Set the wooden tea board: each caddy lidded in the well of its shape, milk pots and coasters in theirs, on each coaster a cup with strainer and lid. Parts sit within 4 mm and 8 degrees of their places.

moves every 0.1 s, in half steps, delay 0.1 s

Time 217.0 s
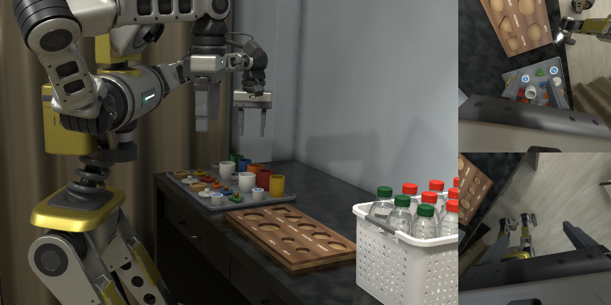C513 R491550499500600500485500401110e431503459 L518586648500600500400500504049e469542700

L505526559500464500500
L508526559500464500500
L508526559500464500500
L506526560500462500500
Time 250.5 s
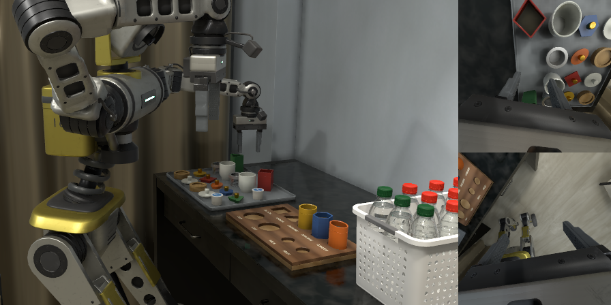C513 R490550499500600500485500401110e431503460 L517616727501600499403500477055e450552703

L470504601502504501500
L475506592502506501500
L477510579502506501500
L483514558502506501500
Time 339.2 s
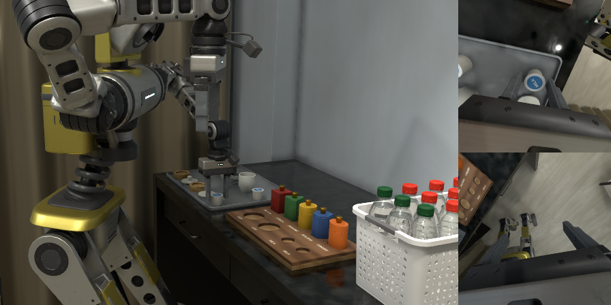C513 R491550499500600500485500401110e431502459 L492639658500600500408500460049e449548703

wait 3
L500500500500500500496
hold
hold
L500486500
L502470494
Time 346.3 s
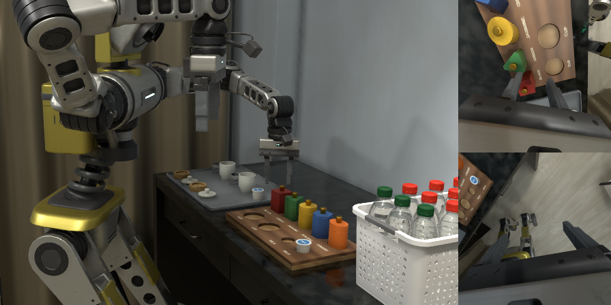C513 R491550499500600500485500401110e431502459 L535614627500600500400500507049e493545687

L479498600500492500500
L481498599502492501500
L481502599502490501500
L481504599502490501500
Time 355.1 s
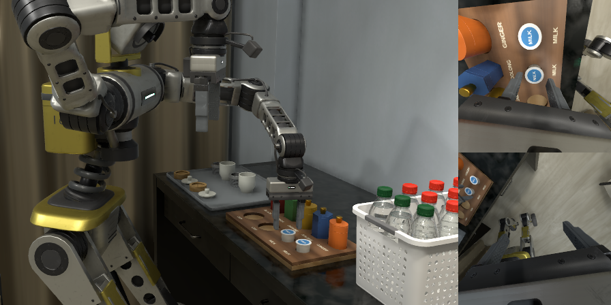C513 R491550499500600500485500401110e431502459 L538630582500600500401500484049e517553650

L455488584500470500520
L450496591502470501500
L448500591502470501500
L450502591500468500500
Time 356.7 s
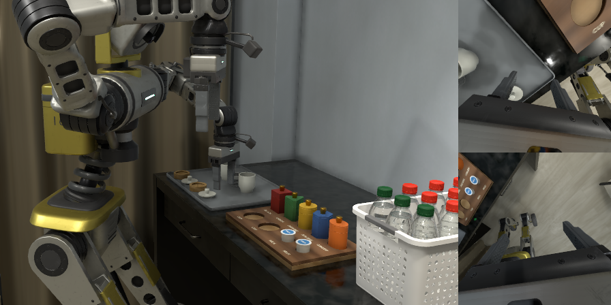C513 R491550499500600500485500401110e431502460 L495628659500600499453500411069e440548703

L450502591502470501500e391490484
L450502591500468500500e400494476
L452504589500468500500e412492473
L455508581502470501500e436492476
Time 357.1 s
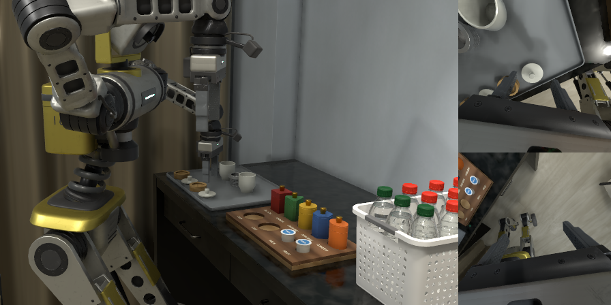C513 R490550499500600500485500401110e431502459 L484628679500600499476499403069e418546698

L462510569502470501500
L472512549500474500500
L482514534500480500500
L489510517
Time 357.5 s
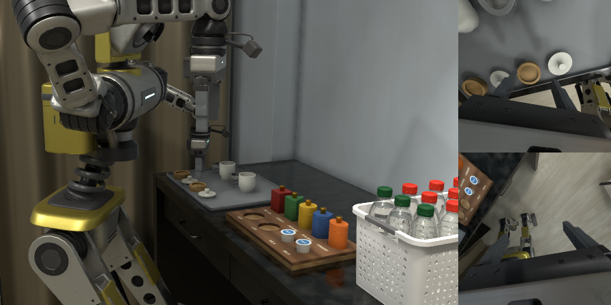C513 R490550499500600500485500401110e431502459 L476631692500600499496499400069e411545695

L498504506502496501500
L500500500
hold
hold
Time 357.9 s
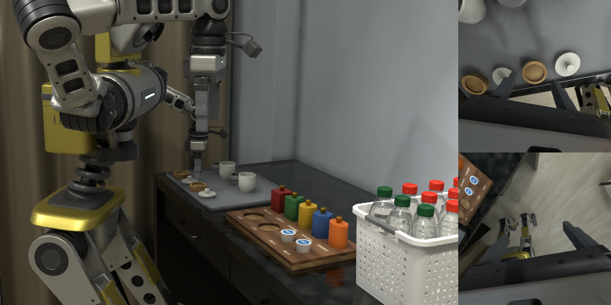C513 R491550499500600500485500401110e431502459 L476632693500600500499500400069e411545695

hold
L500512500
L499524502
L499532502e508512506
L500532500
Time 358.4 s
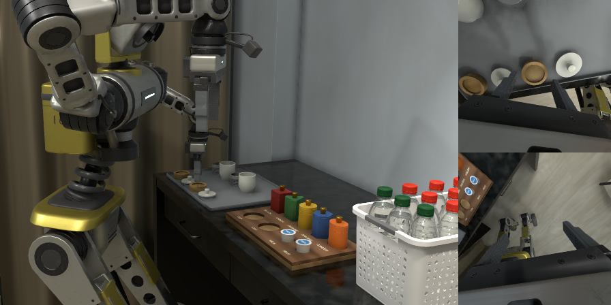C513 R491550499500600500485500401110e431502459 L475635694499600500499500400069e412546696

L501526498
L500520500
L500512500
L500506500
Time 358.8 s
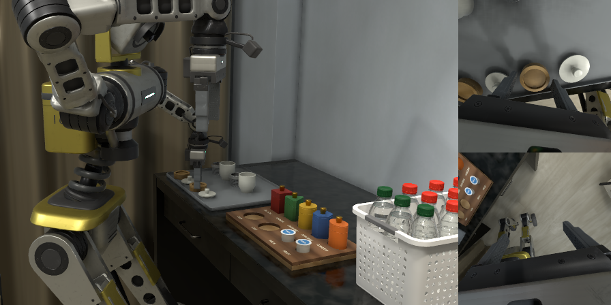C513 R491550499500600500485500401110e431502459 L475640693500600500499500400069e415547697

hold
hold
hold
L500500500500500500484
hold
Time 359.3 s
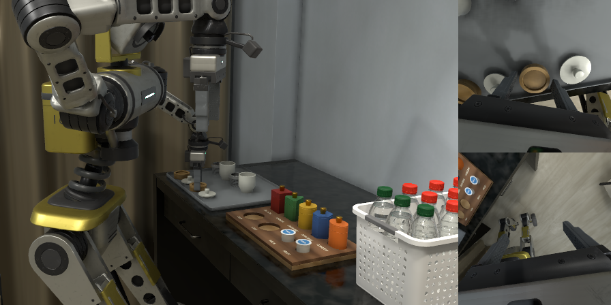C513 R491550499500600500485500401110e431502459 L475641693500600500499500400058e415547697

hold
L500500500
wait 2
L500484500
L501466498
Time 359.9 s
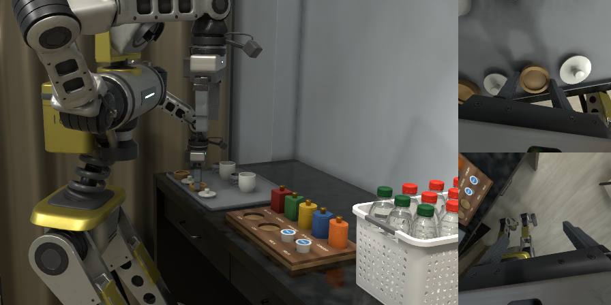C513 R491550499500600500485500401110e431502459 L476639694500600500499500400058e414547697

L506450489
L514440475e488496493
L529446449e508506503
L543460425
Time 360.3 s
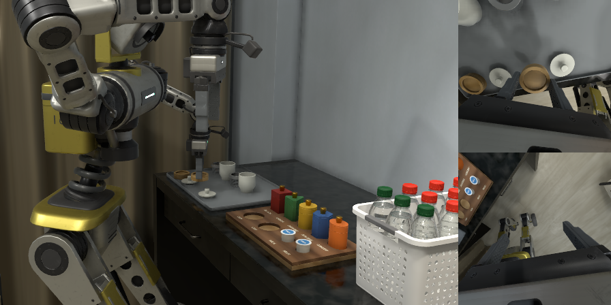C513 R490550499500600500485500401110e431502459 L479628688500600500499500400058e413546696

L553480412
L554496408
L555504406498500499500
L555506406
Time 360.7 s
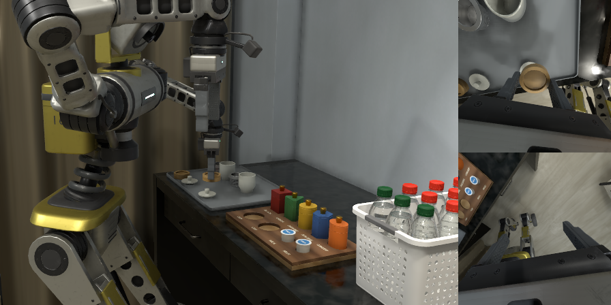C513 R491550499500600500485500401110e431502459 L490626668500600500499500400058e432547702

L554506408
L554506408
L554506408
L555506406
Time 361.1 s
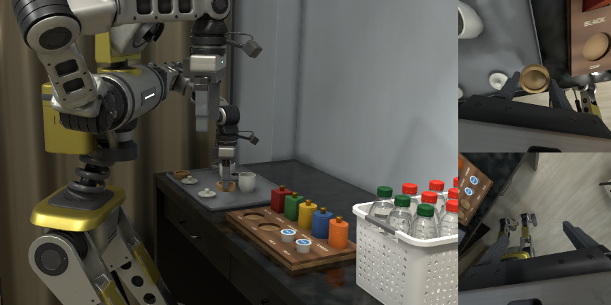C513 R491550499500600500485500401110e431502459 L502627648500600500499500400058e461549702

L553504405e634498454
L552504406
L555504409
L554508408
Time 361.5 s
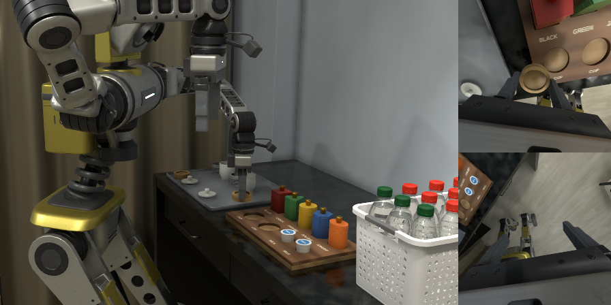C513 R491550499500600500485500401110e431502459 L514628628500600500499500400058e488549690

L554508408
L552508409
L547508420
L537510432e547504435
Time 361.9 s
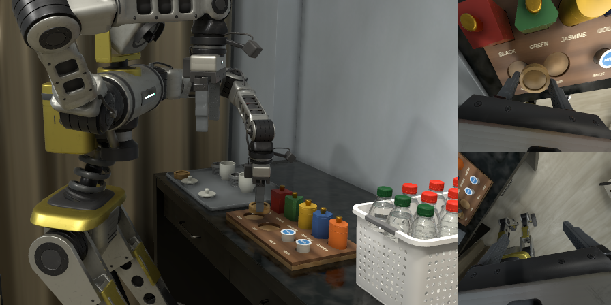C513 R491550499500600500485500401110e431502459 L525630608500600500499500400058e505551673

L527514452
L519516469
L508512486
hold
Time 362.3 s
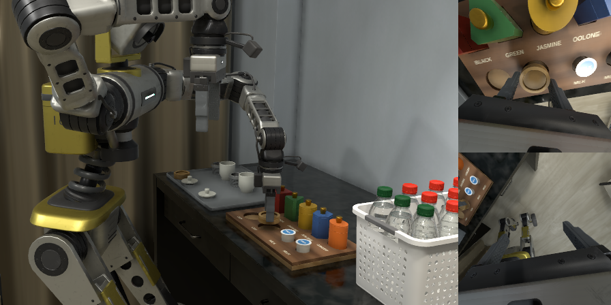C513 R491550499500600500485500401110e431502460 L530633601500600500499500400058e510553666

hold
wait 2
L500504500
L500510500
L500514500
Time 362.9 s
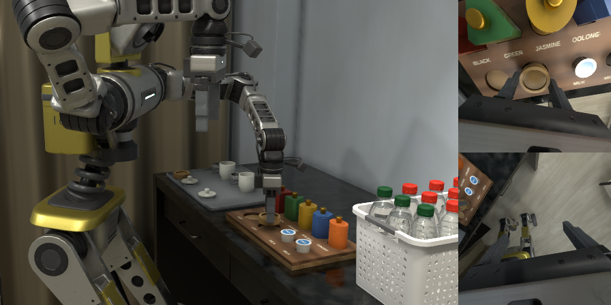C513 R491550499500600500485500401110e431502460 L530634601500600500499500400058e510553666

L500516500
L500516500
L500514500
L500510500
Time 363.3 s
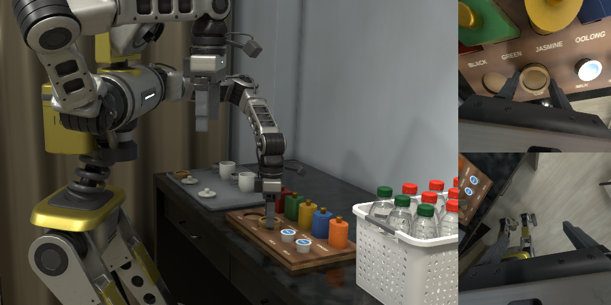C513 R491550499500600500485500401110e431502460 L530637601500600500499500400058e510555665

L500508500
hold
hold
hold
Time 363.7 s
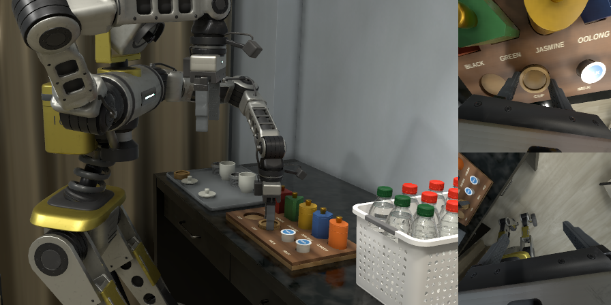C513 R491550499500600500485500401110e431502459 L530639601500600500499500400058e510556665

L500500500500500500511
hold
hold
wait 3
L498482503
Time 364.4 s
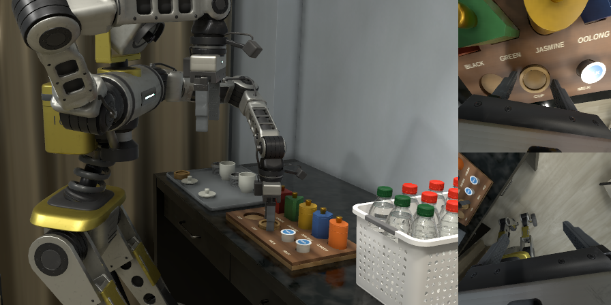C513 R491550499500600500485500401110e431502459 L530639601500600500499500400069e510556665

L494462511
L484458531
L471468554500502500500
L460478575
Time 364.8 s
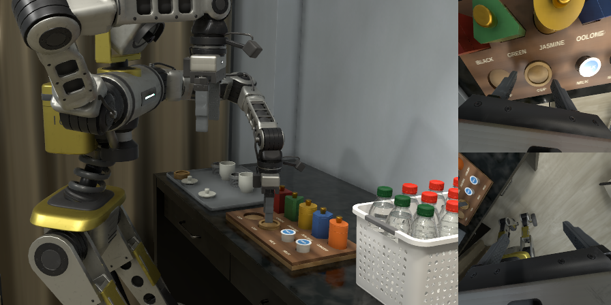C513 R491550499500600500485500401110e431502459 L527632606500600500499500400069e506551672

L453488587502502501500
L449496592502502501500
L449498592500504500500e413492574
L449500592e405490568
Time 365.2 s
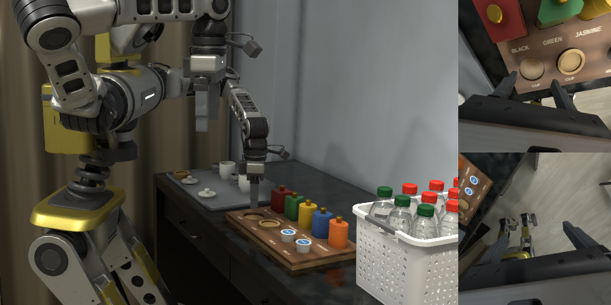C513 R491550499500600500485500401110e431502459 L515629627500600500497500400069e489550690

L450500591500502500500
L450500591502502501500
L449500592502504501500
L449500592
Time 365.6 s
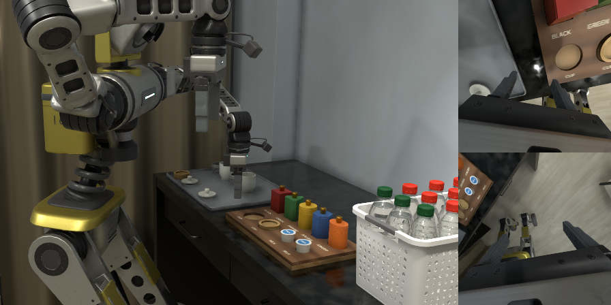C513 R491550499500600500485500401110e431502459 L504629647500600500494500400069e464549701

L451500593500502500500
L451500593500502500500
L449500592502502501500e380496496
L449500592502502501500e391494487
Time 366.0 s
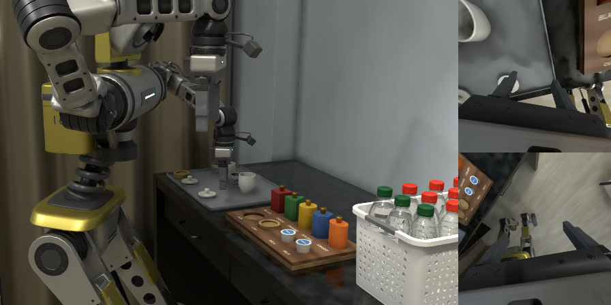C513 R491550499500600500485500401110e431502459 L493629667500600500493500400069e436548703

L450500591502504501500e403492481
L449500592e411490477
L451500593500502500500
L451500593500502500500
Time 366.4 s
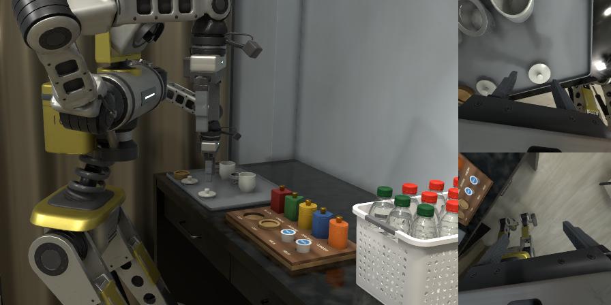C513 R491550499500600500485500401110e431502459 L483629684500600500491500400069e416546698

L449500592500504500500e448486475
L450498591e457496477
L450500591502502501500e466496482
L451500593502504501500e474500485
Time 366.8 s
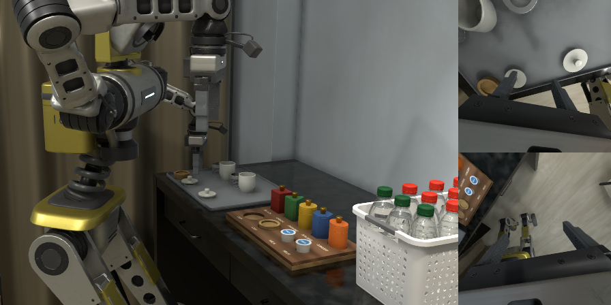C513 R490550499500600500485500401110e431502459 L472629704500600499489500401069e407544693

L452502592
L456504583500502500500
L462506569500502500500
L471512551503504500500
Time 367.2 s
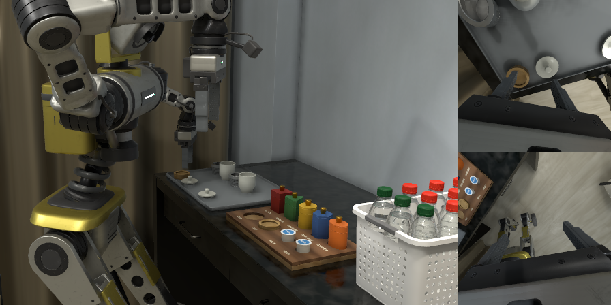C513 R491550499500600500485500401110e431502459 L462629723500600499487499401069e405544692

L482514534
L492510517
L498504506500500500500
hold
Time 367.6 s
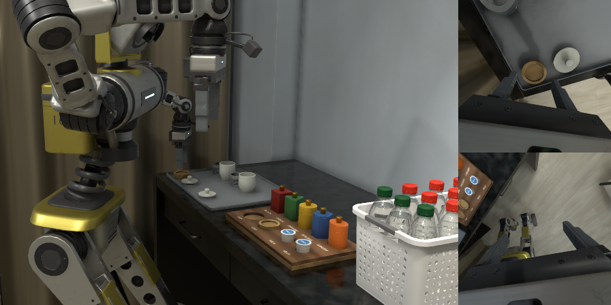C513 R491550499500600500485500401110e431502459 L459632729500600500486500401069e405545692

hold
hold
L500510500
L500522500e505514504
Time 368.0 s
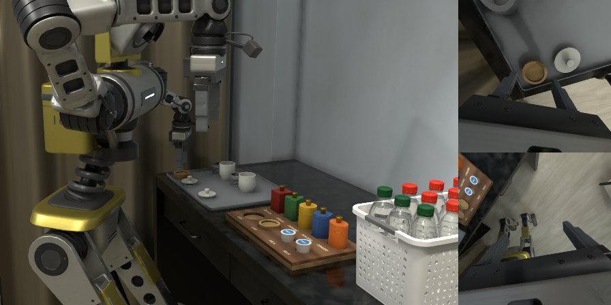C513 R491550499500600500485500401110e431502459 L459632729500600500486500401069e405546692

Re500502500 L500532500e506520505
L499534502
L500528500
L500520500
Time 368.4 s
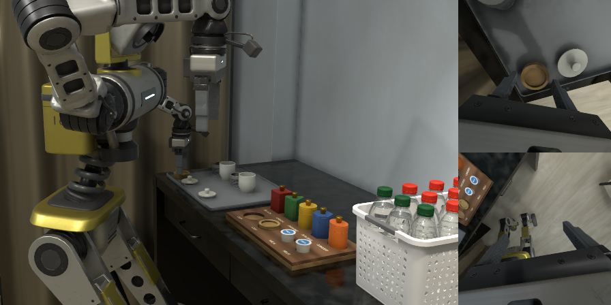C513 R491550499500600500485500401110e431502459 L459639729500600500486500401069e407549693

L500510500
L500506500
hold
hold
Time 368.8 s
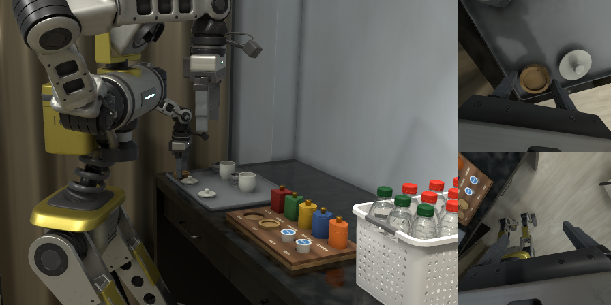C513 R491550499500600500485500401110e431502459 L459641729500600500486500401069e408549693

hold
L500500500500500500485
hold
hold
hold
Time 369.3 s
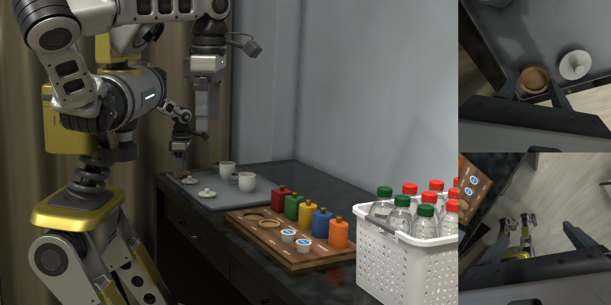C513 R491550499500600500485500401110e431502459 L459641729500600500486500401058e408549693

hold
L500500500500500500495
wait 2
L500484500
L502466497
L510452480e483482492
L521448460e486482489
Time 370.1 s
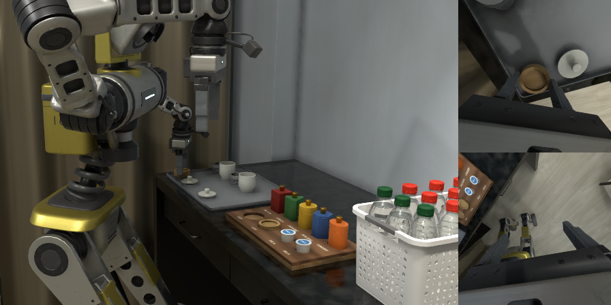C513 R491550499500600500485500401110e431502459 L459636729500600500486500401058e406547692

L537458435e494482495
L548472415e506484502
L553486405e514492508
L555494403e526496515
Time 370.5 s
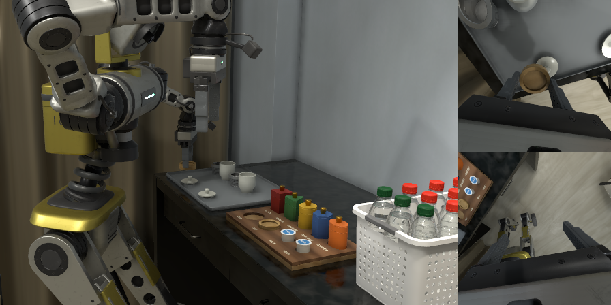C513 R491550499500600500485500401110e431502460 L468628713500600501486501401058e406544692

L556498404e537500521
L555500403e543508523
L555500403e549514525
L555500403e565516527
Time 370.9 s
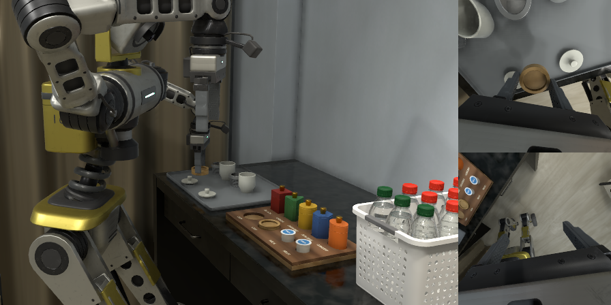C513 R490550499500600500485500401110e431502459 L481628690500600501486501401058e415545697

L555498403e579514528
L555498403e592512525
L555500403e603510521
L555500403e617512512
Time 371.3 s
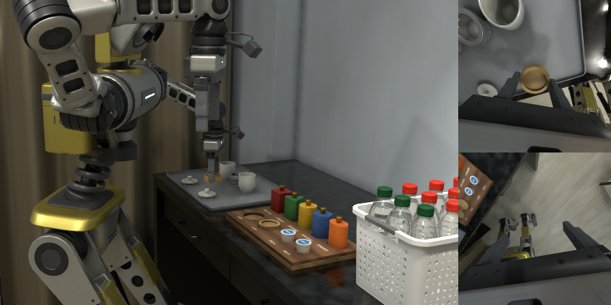C513 R491550499500600500485500401110e431502459 L492627671500600501486501401058e435547703

L555500403
L555498403
L555498403
L555500403
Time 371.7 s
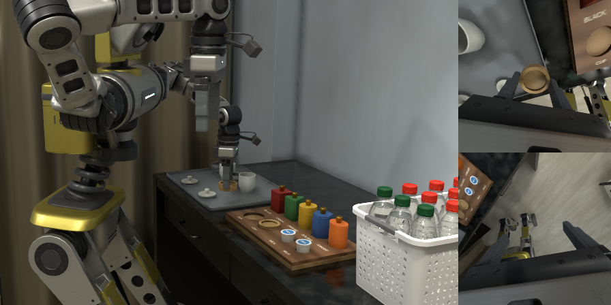C513 R491550499500600500485500401110e431502459 L504627650500600501486501401058e463549701

L555502403
L553504405e617498444
L546512417
L538518434
